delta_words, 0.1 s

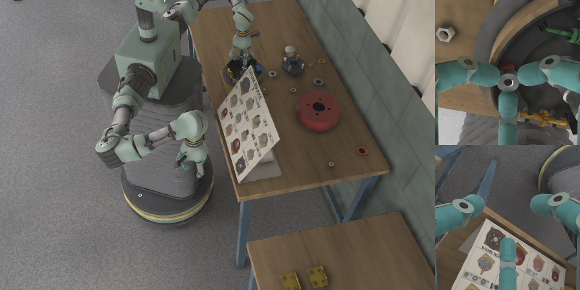R -79 1246 851, 0 100 0, -38 0 93, 50, tips 0 -33 147, 29 16 147, -29 17 147. L 116 1416 1625, 0 100 0, 84 0 -54, 19, tips 0 19 132, 15 -8 132, -15 -8 132. Base. Camera 1518, 0 80 61, 100 0 0

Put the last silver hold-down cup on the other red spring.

R right 0 open 1t500500500i500500500m501500500 L up 2 open 5t500502500i503498500m498499500 B500500500
